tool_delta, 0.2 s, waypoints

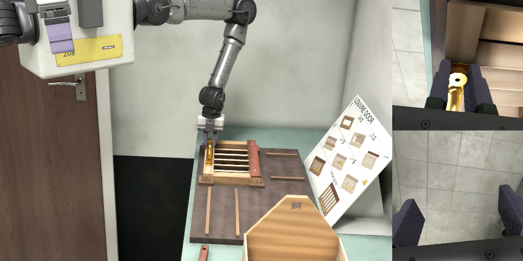R -244 210 878, 13 99 -7, 28 -10 -96, 94. L 69 757 1640, -1 100 0, 99 1 -13, 21. Base. Camera 840, 1 40 92, 100 -2 0

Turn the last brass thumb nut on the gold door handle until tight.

R500500501 L498500500500499555492 B500500500
